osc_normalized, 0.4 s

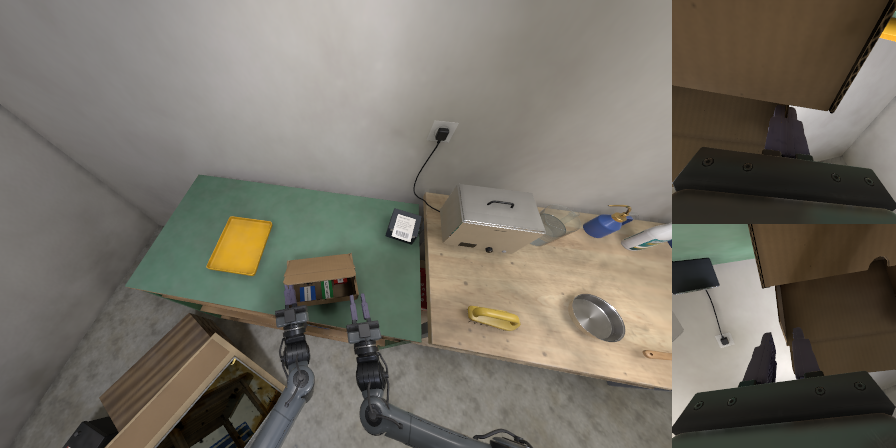R 380 -103 137, 100 -2 0, 2 100 -3, 24. L 461 113 130, 99 4 16, -4 100 -4, 2. Base. Camera 227 -10 874, 51 -8 -86, -15 -99 0

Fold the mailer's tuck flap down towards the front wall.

[-0.104, 0.053, 0.142, -0.457, 0.028, 0.023, 0.48, 0.000, 0.000, 0.000, 0.000, 0.000, 0.000, 1.00, 0.000, 0.000, 0.000]
